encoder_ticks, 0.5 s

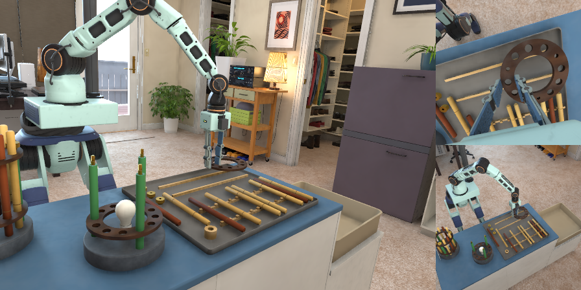R joints -33 50 15 92 -18 40 57, 424 376 783, 0 1 -100, 1 100 1, 34. Torso joints 327. Base. Camera 1232 -363 1131, -71 66 -25, 67 74 7
1671,2617,2218,3092,1847,2504,2693,34,327,0,0,2048

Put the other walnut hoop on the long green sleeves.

1753,2449,2186,3174,1945,2580,2799,0,328,0,0,2048
